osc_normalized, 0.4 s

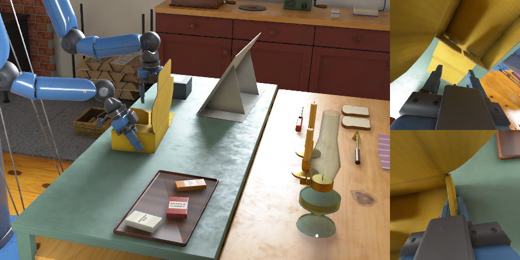R 544 -107 25, 54 -1 -84, 1 -100 1, 14. L 519 161 97, 2 3 -100, -93 -38 -2, 60. Base. Camera 999 -1733 819, -15 91 -40, 98 17 3

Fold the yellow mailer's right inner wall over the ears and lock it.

[0.000, 0.000, 0.000, 0.000, 0.000, 0.000, 0.76, -0.001, 0.441, -0.132, 0.035, -0.018, 0.911, -0.06, 0.000, 0.000, 0.000]
